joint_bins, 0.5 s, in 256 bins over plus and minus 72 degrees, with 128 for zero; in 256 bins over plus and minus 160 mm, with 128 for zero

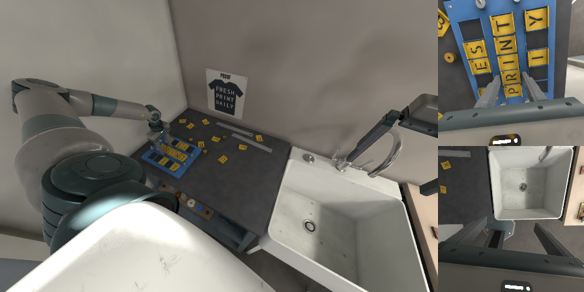R joints 115 36 -93 115 -67 92 -101, 504 -138 416, 0 0 -100, 0 -100 0, 128. L joints 56 92 -92 97 -94 54 -73, 366 670 29, 1 0 -100, -98 -18 0, 58. Torso joints 866. Base. Head 39 48. Camera 116 52 709, 52 42 -75, 63 -78 0

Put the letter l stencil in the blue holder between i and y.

128 128 128 128 128 128 128 255 132 124 136 131 126 141 117 121 128 128 128 128 128 128
